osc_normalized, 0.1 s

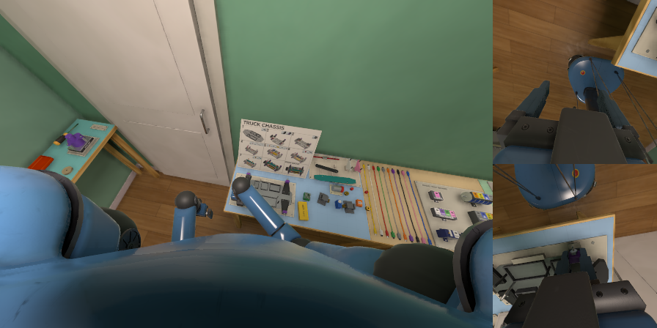R 349 58 875, 0 0 -100, 9 100 0, 21. L 255 250 904, 0 0 -100, 0 -100 0, 94. Base. Camera 96 7 1727, 49 5 -87, 11 -99 0

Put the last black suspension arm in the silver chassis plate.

[0.001, 0.001, -0.008, 0.000, 0.000, 0.000, 1.00, 0.000, 0.000, 0.000, 0.000, 0.000, 0.000, -1.00, 0.000, 0.000, 0.000]
